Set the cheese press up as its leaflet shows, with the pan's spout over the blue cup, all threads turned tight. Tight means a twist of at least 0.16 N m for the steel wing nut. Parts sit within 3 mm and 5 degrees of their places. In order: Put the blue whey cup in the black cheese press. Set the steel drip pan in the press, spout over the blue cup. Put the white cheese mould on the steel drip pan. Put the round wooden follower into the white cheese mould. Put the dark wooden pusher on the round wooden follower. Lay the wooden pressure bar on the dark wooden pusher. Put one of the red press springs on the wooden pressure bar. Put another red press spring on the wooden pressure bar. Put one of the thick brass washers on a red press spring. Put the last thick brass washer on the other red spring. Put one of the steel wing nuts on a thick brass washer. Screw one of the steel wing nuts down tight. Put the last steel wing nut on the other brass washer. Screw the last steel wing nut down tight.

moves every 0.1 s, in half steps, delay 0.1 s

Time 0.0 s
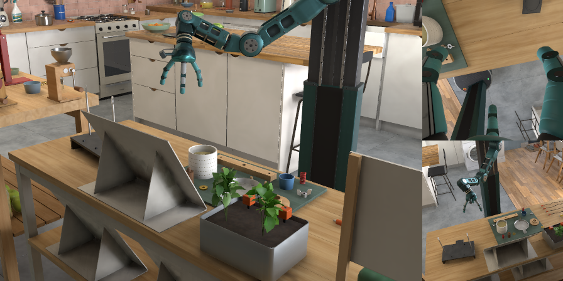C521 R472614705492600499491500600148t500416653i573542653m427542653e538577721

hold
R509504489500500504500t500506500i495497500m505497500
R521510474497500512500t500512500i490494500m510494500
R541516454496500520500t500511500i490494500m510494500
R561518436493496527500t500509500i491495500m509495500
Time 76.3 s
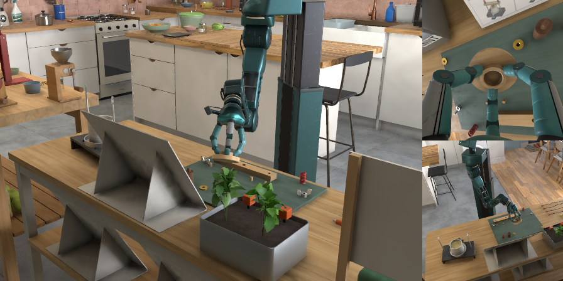C521 R509647622484585449500551586038t500474652i524514652m476514651e534652714

R423476580487518509500i479490490
R423476578493520507500i479490490m519490491
R425476578500520504500i479490490
R423478578506522501500i479490490
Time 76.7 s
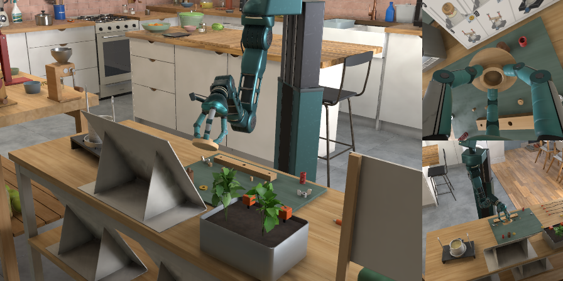C521 R493642639473579445508558581038t500474652i524514652m476514651e531655723

R423480578510522499500i479490490
R421478576513522495500i479490490m519490491
R419478575517524492500i479491490m519490491
R419478574519524490500i479491490m519490491
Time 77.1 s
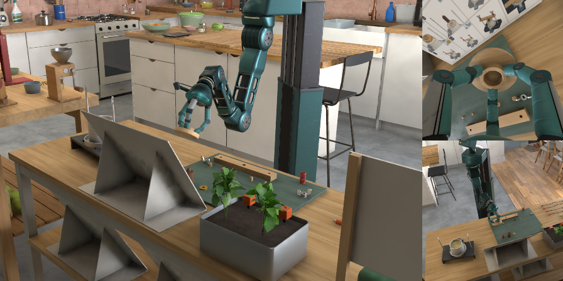C521 R476637656467583456522552582038t500474652i524514652m476514651e522653722

R417478573519524488500i479491490m519490491
R415480573520524484500i479491490m519490491
R414480571520524482500i479491490m519490491
R414482571520524480500i479491490m519490491
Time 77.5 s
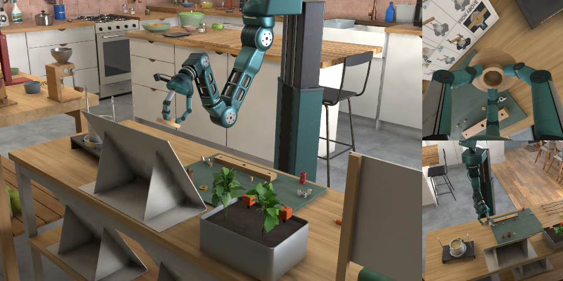C521 R459634672470592473541538583038t500474652i524514652m476514651e506645720

R410482568518524480500i479491490m519490491
R408482564516522480500i479491490m519490491
R407484560514520481500i479491490m519490491
R403486558512520483500i478491490m519490491
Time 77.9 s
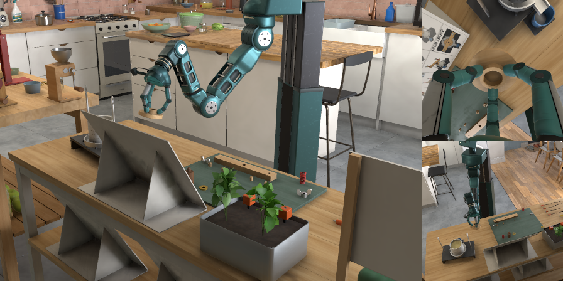C521 R440630686482598489558520579038t500474652i524514652m476514651e489633721

R399488553510518485500i478491490m519490491
R396490547508516487500i478492490m519490491
R393496536505512489500i478492490m519490491
R391502524505510491500i478492490m519490491
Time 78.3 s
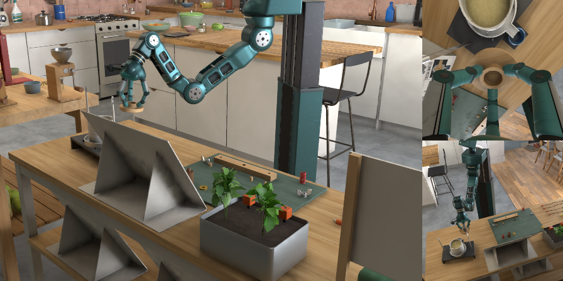C521 R420628698493600498569506572038t500474652i524514652m476514651e476619726

R394510510503508492500i478492490m519490491
R404520495502504496500i478492490m519490491
R423528489502502498500i478492490m519490491
R451534488i478492490m519490491
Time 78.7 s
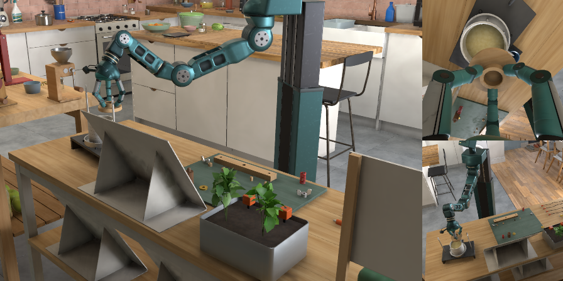C521 R399631700500600501573499568038t500474652i524514652m476514651e468601727

R475530491i478492490m519490491
R491518493i478492490m519490491
Ri478492490m519490491
Ri478492490m519490491
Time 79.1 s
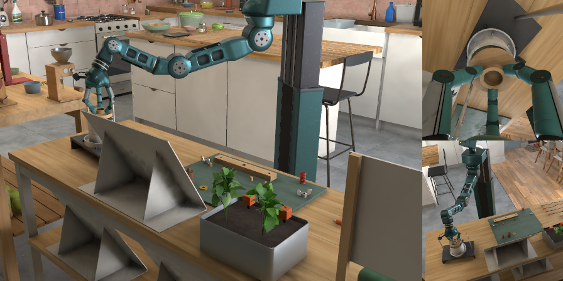C521 R394636699500600501573499568038t500474652i524514652m476514651e467600726

Ri478493490m519490491
Ri478493490m519490491
Ri478493490m519490491
R500508498i478493490m519490491
